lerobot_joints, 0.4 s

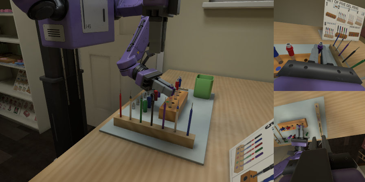R joints 130 53 55 103 -36 -101 74, 498 -262 272, 0 0 -100, -3 -100 0, 20. L joints 98 -15 45 93 -12 89 110, 521 -143 112, 92 -29 -26, -30 -95 1, 14. Torso joints 755. Base. Camera 630 -701 333, -36 86 -37, 92 39 2
{"right_j1.pos": 130.5, "right_j2.pos": 52.7, "right_j3.pos": 54.7, "right_j4.pos": 102.6, "right_j5.pos": -36.3, "right_j6.pos": -101.3, "right_j7.pos": 74.3, "right_grip.pos": 21, "left_j1.pos": 97.8, "left_j2.pos": -14.9, "left_j3.pos": 45.3, "left_j4.pos": 92.7, "left_j5.pos": -12.0, "left_j6.pos": 88.8, "left_j7.pos": 109.6, "left_grip.pos": 15, "t1.pos": 754.9, "forward.pos": 0.0, "left.pos": 0.0, "turn_left.pos": 0.0}

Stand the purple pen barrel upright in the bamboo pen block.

{"right_j1.pos": 130.5, "right_j2.pos": 52.7, "right_j3.pos": 54.7, "right_j4.pos": 102.6, "right_j5.pos": -36.3, "right_j6.pos": -101.3, "right_j7.pos": 74.3, "right_grip.pos": 21, "left_j1.pos": 96.2, "left_j2.pos": -14.6, "left_j3.pos": 45.4, "left_j4.pos": 91.9, "left_j5.pos": -13.2, "left_j6.pos": 88.9, "left_j7.pos": 109.2, "left_grip.pos": 0, "t1.pos": 754.8, "forward.pos": 0.0, "left.pos": 0.0, "turn_left.pos": 0.0}
